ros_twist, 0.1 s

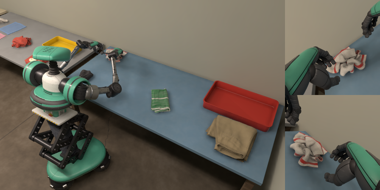R 740 -55 123, 38 20 -90, 87 26 43, 44, tips 15 18 124, 21 76 125, 4 77 126, -13 77 121, -28 79 109. L 713 124 143, 36 -15 -92, -91 15 -38, 35, tips 15 -22 124, 21 -72 125, 4 -72 125, -12 -73 122, -27 -74 109. Base. Camera -672 -1183 1296, 62 38 -68, 50 -87 -3

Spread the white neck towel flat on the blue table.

right_twist: {linear: {x: 0.111, y: 0.071, z: -0.066}, angular: {x: 0.06, y: -0.26, z: 0.36}}
right_gripper: {position: 0.044}
right_thumb: {thumb_x: 0.000, thumb_y: 0.000, thumb_z: 0.000}
right_index: {index_x: 0.000, index_y: 0.000, index_z: 0.000}
right_middle: {middle_x: 0.000, middle_y: 0.000, middle_z: 0.000}
right_ring: {ring_x: 0.000, ring_y: 0.000, ring_z: 0.000}
right_little: {little_x: 0.000, little_y: 0.000, little_z: 0.000}
left_twist: {linear: {x: 0.000, y: 0.000, z: 0.000}, angular: {x: 0.00, y: 0.00, z: 0.00}}
left_gripper: {position: 0.035}
left_thumb: {thumb_x: 0.000, thumb_y: 0.000, thumb_z: 0.000}
left_index: {index_x: 0.000, index_y: 0.000, index_z: 0.000}
left_middle: {middle_x: 0.000, middle_y: 0.000, middle_z: 0.000}
left_ring: {ring_x: 0.000, ring_y: 0.000, ring_z: 0.000}
left_little: {little_x: 0.000, little_y: 0.000, little_z: 0.000}
cmd_vel: {linear: {x: 0.000, y: 0.000}, angular: {z: 0.00}}
